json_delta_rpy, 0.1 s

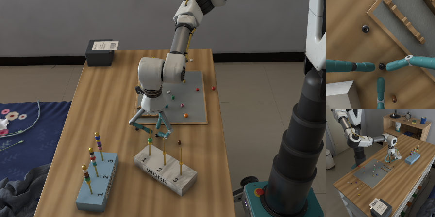R 526 -64 803, -1 -1 -100, -99 -13 1, 24, tips 0 -18 167, 16 9 167, -16 9 167. Base. Camera 552 836 1729, -4 -75 -66, -100 9 -4

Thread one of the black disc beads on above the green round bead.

{}
